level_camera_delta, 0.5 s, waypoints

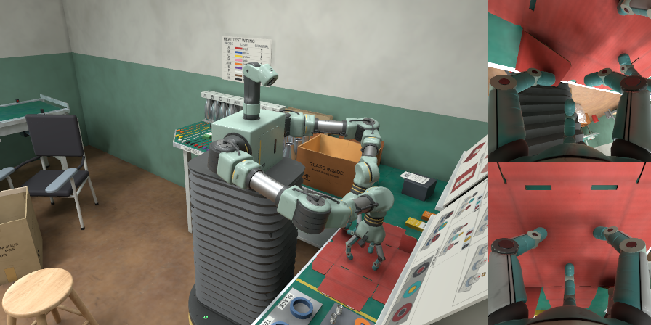R 436 784 933, 0 100 1, -38 -1 93, 81, tips 0 -47 147, 42 24 146, -43 24 147. L 386 757 1056, -30 93 -21, 39 -8 -92, 48, tips 0 32 133, 29 -15 134, -27 -16 133. Base. Camera 801, 1 41 91, 100 -1 0

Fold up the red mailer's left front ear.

R499517499499500500486t500497500i488502501m503500501 L491532493507500489501i499498500m500500501 B500500500
